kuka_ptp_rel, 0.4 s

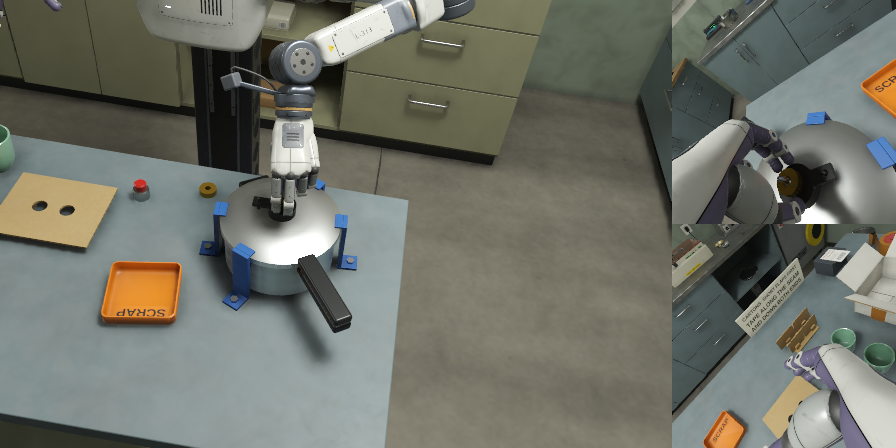R joints 108 57 -66 132 -105 99 -26, 483 -177 1155, 57 59 -58, 50 -80 -33, 96, tips 15 -12 123, 21 106 124, 4 106 125, -13 107 122, -28 104 102. L joints 124 55 -124 111 71 -64 72, 578 278 957, 0 0 -100, -98 -21 0, 36, tips 15 -21 124, 24 -73 125, 6 -73 125, -10 -41 64, -22 -40 57. Torso joints 600. Camera 1412 413 1777, -69 -3 -72, -14 99 9

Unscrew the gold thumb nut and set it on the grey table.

R: PTP_REL {A1 0.09, A2 -0.10, A3 0.02, A4 -0.05, A5 0.06, A6 0.09, A7 0.02}
L: PTP_REL {A1 -4.53, A2 5.88, A3 4.90, A4 -7.39, A5 24.00, A6 12.79, A7 -54.60}
L: GRIP(35.9)
L: SET_index({index_x -1.0, index_y 1.1, index_z 0.0})
L: SET_ring({ring_x 0.1, ring_y 0.7, ring_z 2.3})
